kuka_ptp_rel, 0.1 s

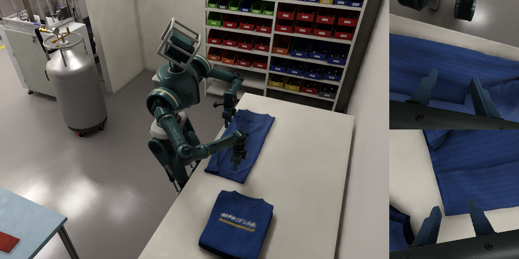R joints 64 41 -73 96 71 -92 52, 470 -192 893, -1 -1 -100, -1 100 -1, 44. L joints 52 40 -70 132 65 -104 84, 303 124 911, 0 0 -100, 0 100 0, 53. Torso joints 429. Base. Camera 808 -1398 2156, -34 70 -63, 91 42 -3

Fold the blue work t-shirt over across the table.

R: PTP_REL {A1 0.04, A2 -0.34, A3 -0.06, A4 -0.98, A5 -0.09, A6 0.25, A7 -0.60}
L: PTP_REL {A1 2.65, A2 -3.57, A3 -2.90, A4 -2.08, A5 0.63, A6 0.93, A7 2.58}
L: GRIP(51.0)
